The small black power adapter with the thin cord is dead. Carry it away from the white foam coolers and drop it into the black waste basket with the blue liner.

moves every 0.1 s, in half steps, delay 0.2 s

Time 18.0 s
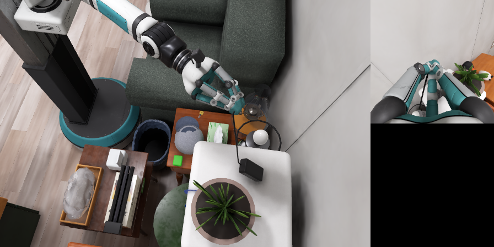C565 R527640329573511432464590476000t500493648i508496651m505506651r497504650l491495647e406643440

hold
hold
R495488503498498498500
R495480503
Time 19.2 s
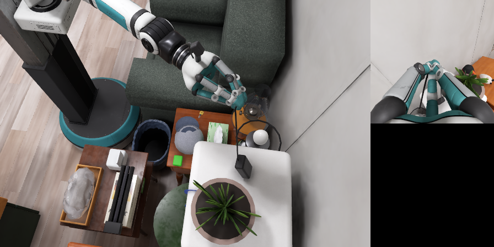C565 R527634329573507432467590473000t500493648i508496651m505506651r497504650l491495647e407643440

R497488504
R497488504498500498500
R495488505498500498500
R491484506
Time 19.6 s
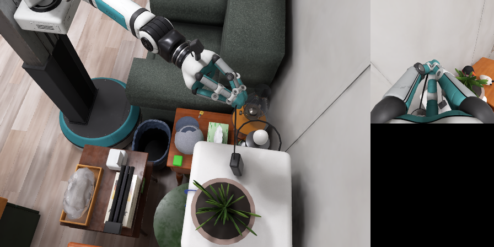C565 R527632328573506432467590473000t500493648i508496651m505506651r497504650l491495647e407644439

R488478510
R488472512
R488468512498500500500
R490468512
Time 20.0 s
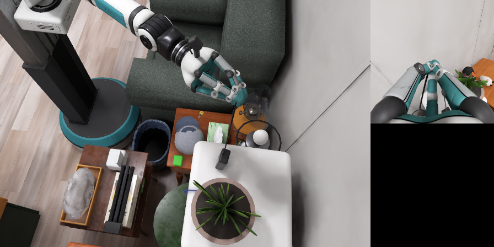C565 R527630329573505432468591472000t500493648i508496651m505506651r497504650l491495647e406641440

R490472508498500498500
R493478507
R495488505
R497492506498500500500
